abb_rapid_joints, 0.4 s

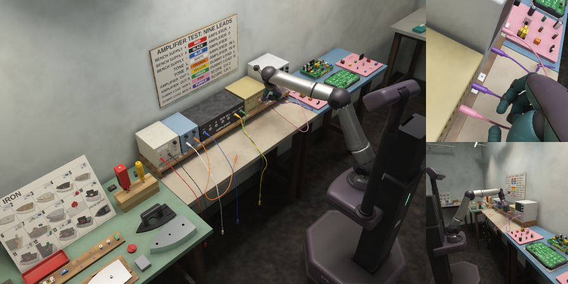R joints -10 31 4 55 -28 87 110, 646 51 932, 25 24 -94, 0 -97 -25, 8, tips 17 30 107, 18 64 108, 7 44 74, -10 40 66, -22 39 59. Torso joints 416. Base. Camera -496 1310 2113, 60 -46 -65, -65 -76 -6
MoveAbsJ [-9.9,31.1,4.2,55.5,-27.7,87.2,110.0], vmax, fine, tool0;
g_MoveTo 8.2;
Set_thumb [17.1,30.4,106.5];
Set_index [17.6,63.6,108.1];
Set_middle [6.7,43.7,73.6];
Set_ring [-9.7,40.2,66.1];
Set_little [-21.5,39.4,59.5];
Set_torso [416.1];
Set_base [0.0,0.0,0.0];

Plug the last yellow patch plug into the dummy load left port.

MoveAbsJ [0.4,27.0,10.2,56.7,-12.3,89.4,102.7], vmax, fine, tool0;
Set_thumb [17.3,30.5,106.2];
Set_index [17.3,64.0,108.0];
Set_middle [6.6,43.7,73.8];
Set_ring [-9.8,40.1,65.8];
Set_little [-21.0,39.5,59.0];
Set_base [0.2,0.1,0.0];
